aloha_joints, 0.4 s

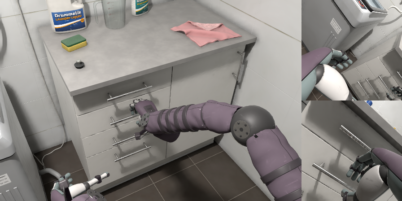R joints -8 61 0 72 28 -29 -42, 870 -126 69, 57 0 -82, 82 0 57, 29, tips 15 20 139, 21 64 140, 4 64 140, -12 65 136, -27 68 121. L joints 25 9 30 134 24 -20 51, 583 168 212, 59 -73 -36, -60 -69 41, 114, tips 15 24 137, 21 -109 141, 4 -109 141, -13 -110 136, -28 -111 118. Torso joints 290. Camera 94 232 886, 67 -37 -65, -47 -88 1
[0.438, 0.159, 0.528, 2.339, 0.412, -0.351, 0.893, 1.00, 0.015, 0.024, 0.137, 0.021, -0.109, 0.141, 0.004, -0.109, 0.141, -0.013, -0.110, 0.136, -0.028, -0.111, 0.118, -0.134, 1.060, -0.003, 1.259, 0.496, -0.501, -0.731, 0.25, 0.015, 0.020, 0.139, 0.021, 0.064, 0.140, 0.004, 0.064, 0.140, -0.012, 0.065, 0.136, -0.027, 0.068, 0.121, 0.290]

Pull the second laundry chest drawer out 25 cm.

[0.438, 0.159, 0.528, 2.339, 0.412, -0.351, 0.893, 1.00, 0.015, 0.024, 0.137, 0.021, -0.109, 0.141, 0.004, -0.109, 0.141, -0.013, -0.110, 0.136, -0.028, -0.111, 0.118, -0.137, 1.207, -0.051, 1.010, 0.561, -0.395, -0.782, 0.25, 0.015, 0.020, 0.139, 0.021, 0.064, 0.140, 0.004, 0.064, 0.140, -0.013, 0.065, 0.136, -0.027, 0.069, 0.121, 0.290]
